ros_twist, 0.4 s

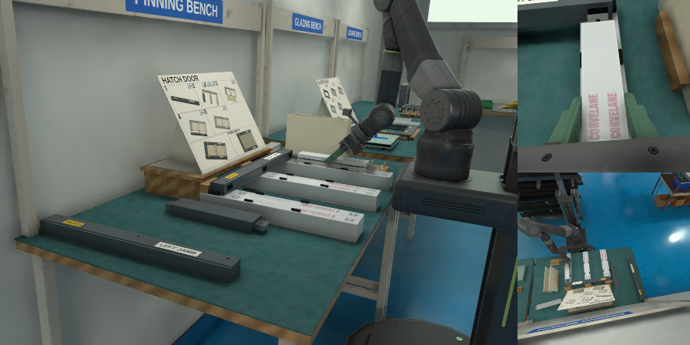R 409 -131 853, 69 -2 -72, -2 -100 0, 45. Base. Camera 55 1272 1202, 39 -88 -28, -91 -42 4

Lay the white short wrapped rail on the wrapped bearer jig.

twist: {linear: {x: 0.042, y: -0.001, z: 0.000}, angular: {x: 0.00, y: 0.00, z: 0.00}}
gripper: {position: 0.035}
cmd_vel: {linear: {x: 0.000, y: 0.000}, angular: {z: 0.000}}
